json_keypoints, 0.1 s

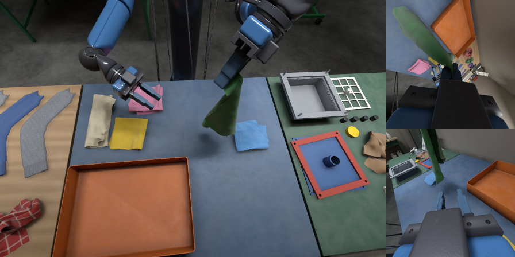R 432 -94 200, 45 83 -34, 88 -47 1, 32. L 492 93 395, 40 -50 -77, 59 -50 63, 6. Base. Camera 738 10 704, -39 5 -92, 0 100 6
{"right": {"points": [378.4, -193.3, 241.0, 409.5, -81.9, 199.8, 454.9, -106.4, 200.2]}, "left": {"points": [444.1, 152.3, 487.1, 499.5, 86.0, 402.8, 484.0, 99.2, 386.3]}, "base": [0.0, 0.0, 0.000]}

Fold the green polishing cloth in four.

{"right": {"points": [379.9, -184.0, 243.7, 412.0, -72.9, 202.5, 457.2, -97.9, 202.9]}, "left": {"points": [444.0, 152.4, 487.1, 499.0, 86.5, 402.3, 484.4, 98.9, 386.8]}}
